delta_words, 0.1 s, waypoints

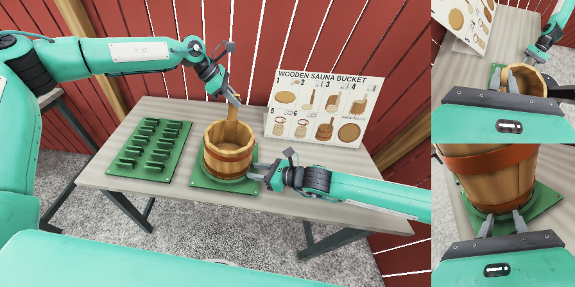R 143 539 351, -71 50 50, 58 1 82, 44. L 72 332 492, 68 72 -10, -15 1 -99, 13. Base. Camera 1388, 0 74 67, 100 0 0

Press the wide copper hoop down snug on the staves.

R right 0 tipaway 0 L right 2 tipaway 0 close 13 B500500500
